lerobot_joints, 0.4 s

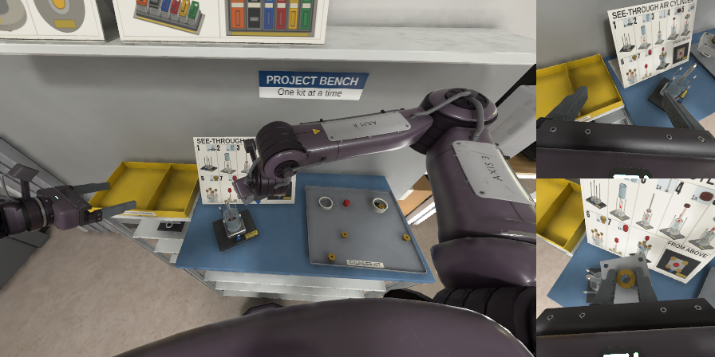R joints 98 31 -95 123 -74 -32 -18, 479 -20 272, 59 19 -78, 31 -95 0, 28. L joints 87 105 -92 121 -34 20 -107, 478 332 309, 61 -54 -57, -67 -75 0, 110. Torso joints 846. Base. Camera 132 -13 703, 64 -12 -76, -19 -98 0
{"right_j1.pos": 98.2, "right_j2.pos": 30.7, "right_j3.pos": -95.5, "right_j4.pos": 123.4, "right_j5.pos": -73.7, "right_j6.pos": -31.9, "right_j7.pos": -18.3, "right_grip.pos": 25, "left_j1.pos": 87.3, "left_j2.pos": 105.2, "left_j3.pos": -91.6, "left_j4.pos": 121.2, "left_j5.pos": -34.2, "left_j6.pos": 19.8, "left_j7.pos": -107.0, "left_grip.pos": 100, "t1.pos": 845.6, "forward.pos": 0.0, "left.pos": 0.0, "turn_left.pos": 0.0}

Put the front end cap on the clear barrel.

{"right_j1.pos": 110.4, "right_j2.pos": 6.7, "right_j3.pos": -105.1, "right_j4.pos": 113.1, "right_j5.pos": -75.3, "right_j6.pos": -24.7, "right_j7.pos": 8.0, "right_grip.pos": 0, "left_j1.pos": 87.3, "left_j2.pos": 105.2, "left_j3.pos": -91.7, "left_j4.pos": 121.5, "left_j5.pos": -34.2, "left_j6.pos": 19.4, "left_j7.pos": -106.9, "left_grip.pos": 100, "t1.pos": 846.2, "forward.pos": 0.0, "left.pos": 0.0, "turn_left.pos": 0.0}
